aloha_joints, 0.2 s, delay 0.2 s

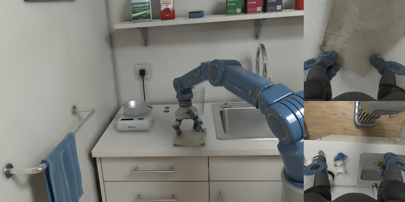R joints -21 -2 -11 105 -20 81 -75, 357 -221 1279, 0 0 -100, 0 100 0, 115, tips 0 -72 116, 15 70 117, -15 70 117. L joints 20 65 -29 42 13 66 -99, 571 480 941, 2 -4 -100, -44 90 -5, 64, tips 0 43 116, 15 -43 118, -15 -44 117. Torso joints 262. Camera -790 423 1514, 94 15 -30, 13 -99 -8
[0.350, 1.138, -0.507, 0.737, 0.224, 1.145, -1.731, 0.56, 0.000, 0.043, 0.116, 0.015, -0.043, 0.118, -0.015, -0.044, 0.117, -0.374, -0.034, -0.185, 1.833, -0.354, 1.420, -1.314, 1.00, 0.000, -0.072, 0.116, 0.015, 0.070, 0.117, -0.015, 0.070, 0.117, 0.262]

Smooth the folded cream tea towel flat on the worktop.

[0.354, 1.160, -0.503, 0.726, 0.225, 1.133, -1.723, 0.60, 0.000, 0.046, 0.116, 0.015, -0.044, 0.118, -0.015, -0.044, 0.118, -0.374, -0.030, -0.185, 1.831, -0.354, 1.420, -1.313, 1.00, 0.000, -0.072, 0.116, 0.015, 0.070, 0.117, -0.015, 0.070, 0.117, 0.262]
